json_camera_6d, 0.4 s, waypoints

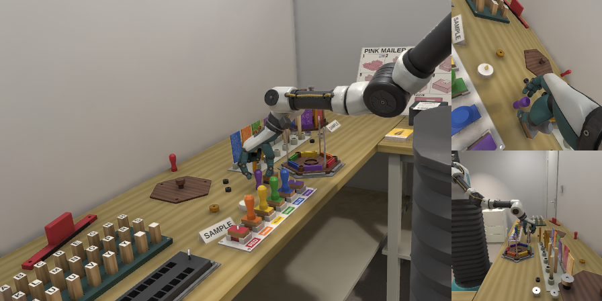R 95 66 1338, 11 94 31, -99 7 11, 39, tips 15 20 124, 24 74 126, 6 74 126, -10 40 66, -21 39 60. Base. Camera 546, -10 -94 -32
{"arm": {"position": [0.095, 0.066, 1.338], "rotation": [-0.080, 0.319, -0.944, -0.991, 0.074, 0.109], "gripper": 0.039, "thumb": [0.015, 0.020, 0.124], "index": [0.024, 0.074, 0.126], "middle": [0.006, 0.074, 0.126], "ring": [-0.010, 0.040, 0.066], "little": [-0.021, 0.039, 0.060]}, "base": [0.000, 0.000, 0.000]}

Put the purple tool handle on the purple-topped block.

{"arm": {"position": [0.095, 0.066, 1.338], "rotation": [-0.090, 0.318, -0.944, -0.991, 0.066, 0.117], "gripper": 0.030, "thumb": [0.015, 0.025, 0.124], "index": [0.024, 0.068, 0.126], "middle": [0.006, 0.069, 0.126], "ring": [-0.010, 0.040, 0.066], "little": [-0.021, 0.039, 0.060]}, "base": [0.000, 0.000, -0.001]}
